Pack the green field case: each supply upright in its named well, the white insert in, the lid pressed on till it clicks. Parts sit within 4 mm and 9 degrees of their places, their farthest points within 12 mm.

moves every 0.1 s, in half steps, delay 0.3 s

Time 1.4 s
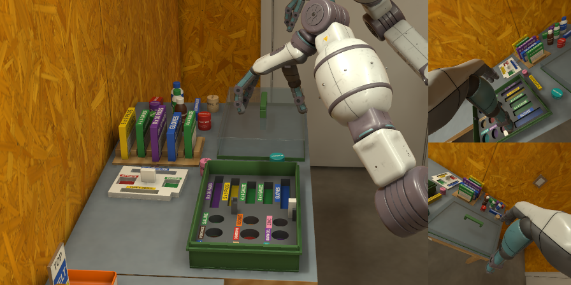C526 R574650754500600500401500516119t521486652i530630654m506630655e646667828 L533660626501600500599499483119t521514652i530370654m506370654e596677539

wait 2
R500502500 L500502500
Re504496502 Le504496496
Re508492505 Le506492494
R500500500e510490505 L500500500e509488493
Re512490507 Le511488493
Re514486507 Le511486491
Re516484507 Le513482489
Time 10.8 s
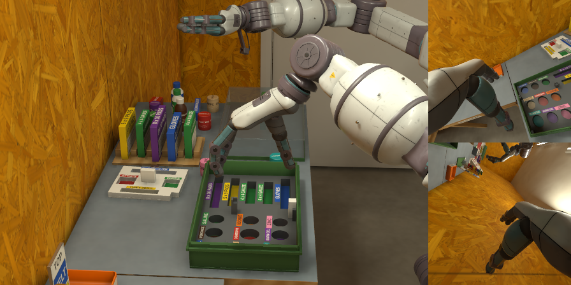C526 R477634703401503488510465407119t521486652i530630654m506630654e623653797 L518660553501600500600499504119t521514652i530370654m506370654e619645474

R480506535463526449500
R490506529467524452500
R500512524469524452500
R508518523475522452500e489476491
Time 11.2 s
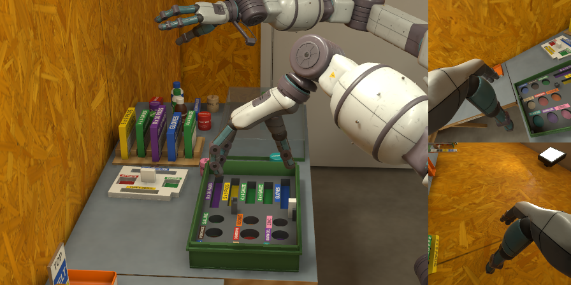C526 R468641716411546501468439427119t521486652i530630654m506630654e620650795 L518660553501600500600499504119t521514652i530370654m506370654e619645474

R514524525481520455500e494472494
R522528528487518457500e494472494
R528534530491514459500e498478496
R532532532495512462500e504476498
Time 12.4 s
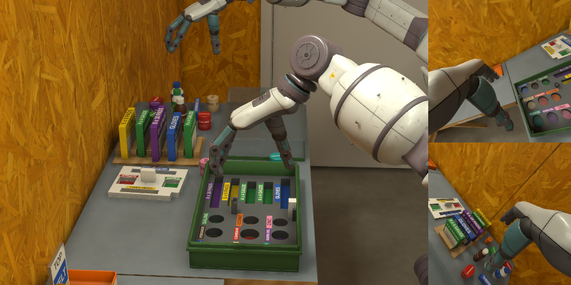C526 R483658734479598500408481466119t521486652i530630654m506630654e618637793 L518660553501600500600499504119t521514652i530370654m506370654e619645474

R518506507499500488500e500490498
R512502505501500492500
R508500505500500494500
hold
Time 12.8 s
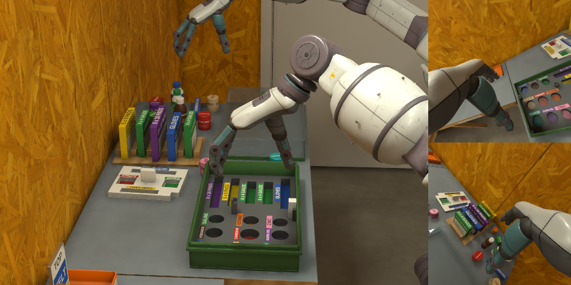C526 R491661738495600500405495469119t521486652i530630654m506630654e619635793 L518660553501600500600499504119t521514652i530370654m506370654e619645474

hold
R498502502 L502500498
R493506508 L511500489
R487510519t500502501i500499501m500498500e494512500 L522500477
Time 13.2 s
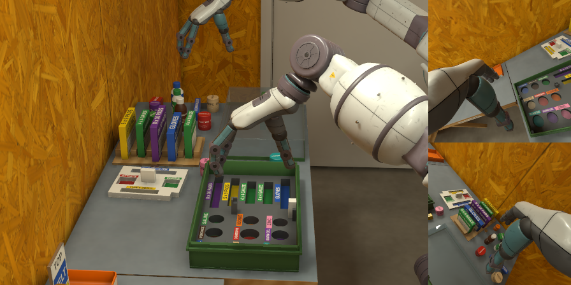C526 R493661739500600500405500469119t521486652i530630654m506630654e619634792 L518660553501600500600499504119t521514652i530370654m506370654e619645474

R476520534t500505501i500495501m500495500e486526499 L537500462
R465532550t500508501i500492501m500492500e482526497 L547500451
R454542563t500509501i500491500m500490500 L558498438
R445548574500502500500t500510500i500495498m500489500 L567500430
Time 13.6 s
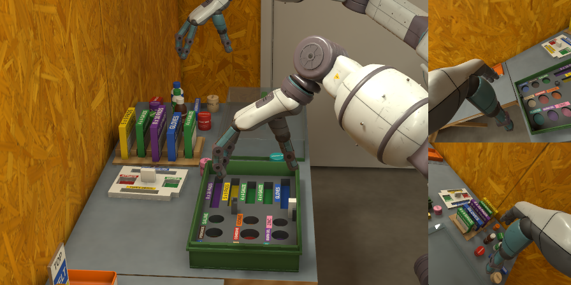C526 R491662741500600500405500469119t521487652i530630654m506630654e618635792 L520660550501600500600499504119t521514652i530370654m506370654e622646472

R442552580t500511500i500497498m500489500 L571500427
R443552578500500500500t500511500i500496499m500489500 L571500427
R447554573t500511500i500493500m500489500 L571500427
R454552561502500500500t500511500i500490500m500489500e467512482 L571500429
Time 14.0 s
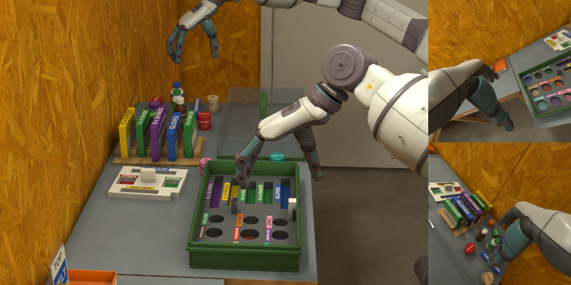C526 R482671754501600500405500469100t522497653i530617656m506619654e613640791 L532660538500600500600500504119t521514652i530370654m506370654e638648466

R469548542t500511500i500489500m500488500e475508486 L571500427
R480542525t500510500i500489500m500488500e486510493 L569498429
R491534513t500509500i500489500m500488500e494512498 L562500436
R496522504t500509500i500489500m500489500e500506500 L552498447
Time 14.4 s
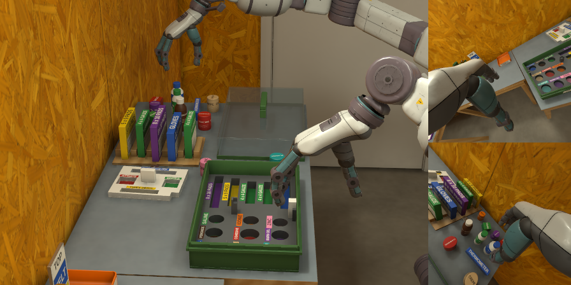C526 R470682769502600499405501469076t522511653i530609655m506605654e605643787 L548660522500600500600500504119t521514652i530370654m506370654e661652461

R500516500t500509500i500489500m500489500 L539502459
R500508500t500509500i500489500m500495500 L528500470
Rt499500500i500499500m500499500 L517500481
Rt500507498i500494499m500496499 L509500491
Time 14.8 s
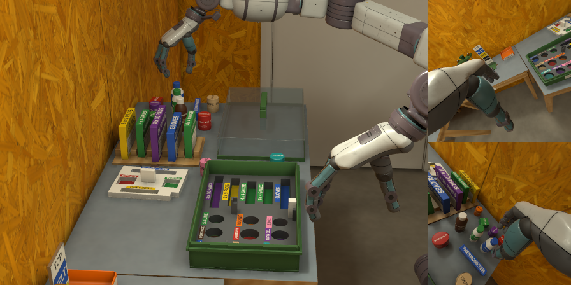C526 R467690773501600500405501469050t522522653i530596655m506590655e603645786 L561660508500600500600500504119t521514652i530370654m506370654e680655460

Rt500500499i500498500m500498500 L502500496
Rt500504500i500495500
hold
Rt500502501
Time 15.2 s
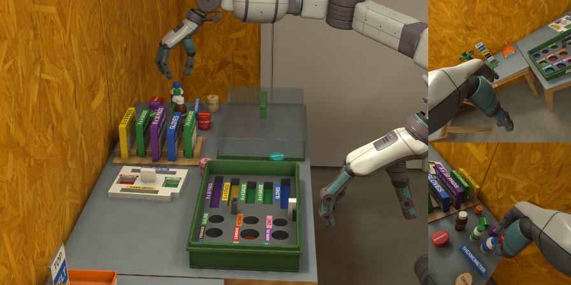C526 R468691773501600500405501469037t521529653i530588655m506585654e604645786 L566660504500600501600500504119t521514652i530370654m506370654e686656461

Rt501511498i500492498m500496499
Rt500500501i500499500m499500500
Rt500499500m500501500
R502500502i500504501
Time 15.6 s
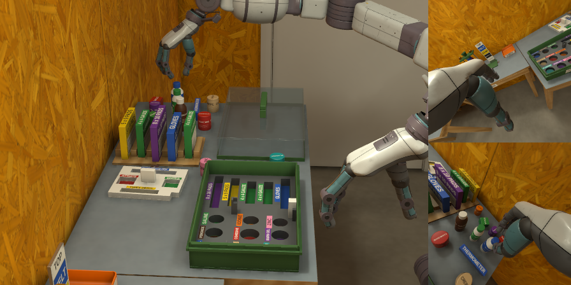C526 R467691773501600500405501469030t521532653i530583655m506583654e604645786 L566660504501600500600499504119t521514652i530370654m506370654e686656461

hold
hold
hold
R496514498
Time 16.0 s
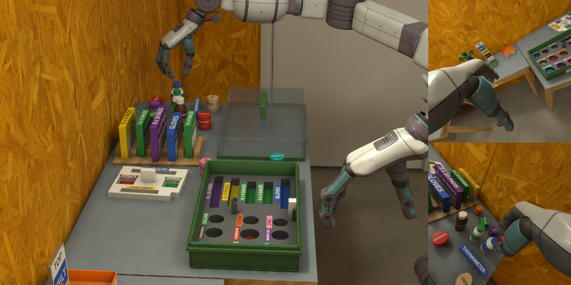C526 R468691773501600500405501469028t521534653i530582654m506583654e604645786 L566660504501600500600499504119t521514652i530370654m506370654e686656461

R492526497
R494536500
R498536500t500502500i500498500m500498500
R500530500t500505500i500495500m500495500
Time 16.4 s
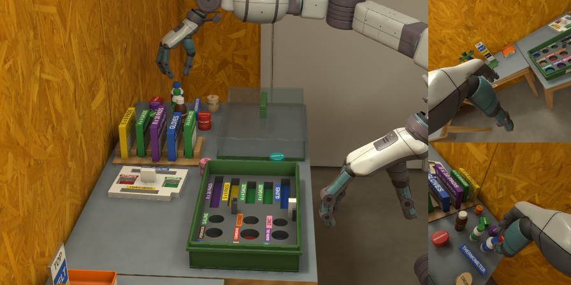C526 R467691773501600500405501469029t521533653i530583655m506583654e604646786 L566660504501600500600499504119t521514652i530370654m506370654e686656461

R500520500
Rt500504500i500495500m500495500
Rt500503500i500495500m500495500
Rt500503500i500495500m500495500
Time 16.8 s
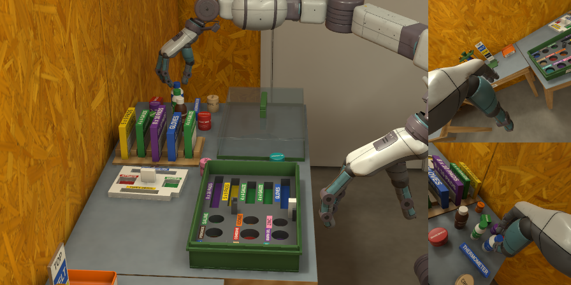C526 R467699772501600500405501469026t522535653i530581655m506581654e603648786 L565660504501600500600499504119t521514652i530370654m506370654e686656461

R502500500t500499500i500499500m500498500
Rt500505499i500497499m500499499
Rt501510497i500495498m500498498
Rt501515496i500492497m500497498
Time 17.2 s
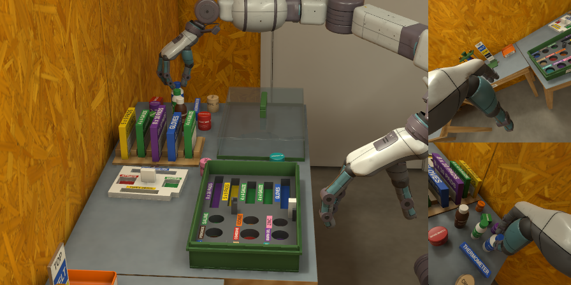C526 R467700772501600500405501469017t522538653i530576655m506576655e603649786 L566660504501600500600499504119t521514652i530370654m506370654e686656461

Rm500496498
R500496500t501511497i500493498m500496499
R500490500t501508498i500494498
R498480500
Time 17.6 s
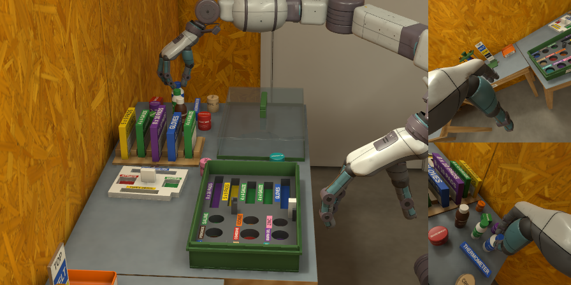C526 R467700772501600500405501469015t522540653i530575654m506576654e603649786 L565660504501600500600499504119t521514652i530370654m506370654e686656461

R500472500
R500474498i499495499
R500482500t501510497i499494498e498486498
R500490500t501511497i499493498 Le500504498
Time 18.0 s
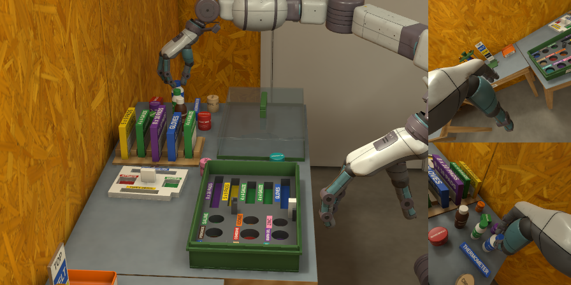C526 R467698773501600500405501469014t522540653i530574654m506576654e603648786 L565660504501600500600499504119t521514652i530370654m506370654e686656461

Rt501513496i500492497m501495498
hold
hold
R500490500
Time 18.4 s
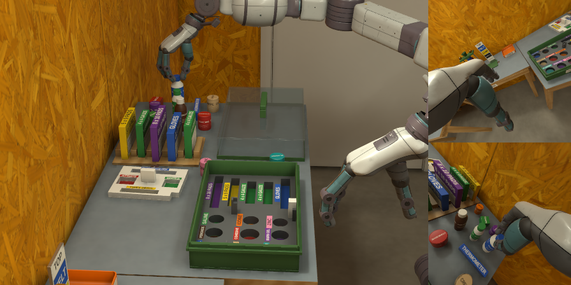C526 R467694773501600500405501469014t522540653i530574654m505576654e603646786 L566660504501600500600499504119t521514652i530370654m506370654e686655461

R500476500
R500452500
R500434498e496472494 Le500502500
R503412490e497464492
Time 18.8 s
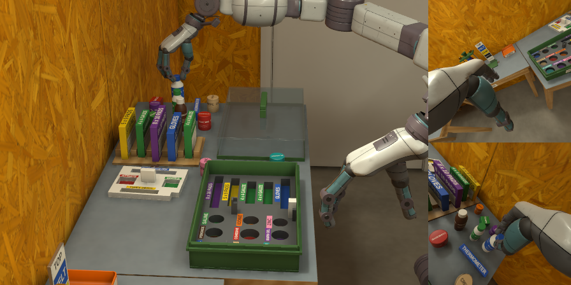C526 R467694773501600500405501469014t522540653i530574654m506576654e603647786 L565660504501600500600499504119t521514652i530370654m506370654e685656461

R504398476e497462490
R508406448e497464490 Le500502500
R511430423e499468492
R513454401500498500500e502480496
